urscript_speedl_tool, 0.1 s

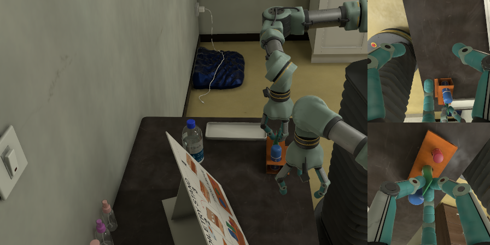R 235 880 1053, 1 100 -3, 97 -2 -22, 6, tips 0 -14 147, 7 5 146, -8 5 146. L 245 829 787, 0 100 0, -96 0 -29, 80, tips 0 49 147, 41 -24 146, -41 -24 147. Base. Camera 978, -5 60 80, 100 8 0

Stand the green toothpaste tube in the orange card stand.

speedl(in_tool([-0.002, 0.004, 0.003, 0.00, 0.00, 0.00]), a=5) # right
rq_move(255) # right
set_thumb([0.000, 0.000, 0.000]) # right
set_index([0.000, 0.000, 0.000]) # right
set_middle([0.000, 0.000, 0.000]) # right
speedl(in_tool([0.000, 0.000, 0.000, 0.00, 0.00, 0.00]), a=5) # left
rq_move(111) # left
set_thumb([0.000, 0.000, 0.000]) # left
set_index([0.000, 0.000, 0.000]) # left
set_middle([0.000, 0.000, 0.000]) # left
set_base([0.000, 0.000, 0.00])
